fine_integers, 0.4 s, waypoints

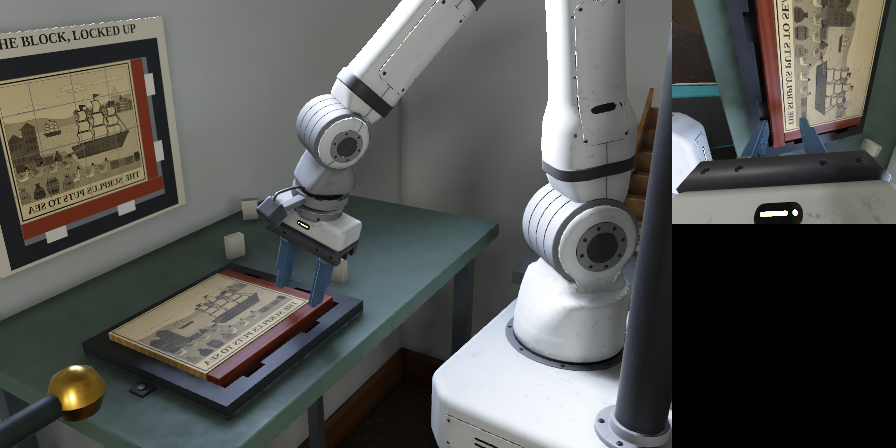R 334 240 67, 28 2 -96, 96 10 28, 44. Base. Camera -201 803 461, 60 -71 -37, -78 -63 -4
33418,24007,6679,19625,21810,3049,4351,0,0,0

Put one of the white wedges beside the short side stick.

39169,9457,7725,19606,24588,-34,4351,-9,1,0
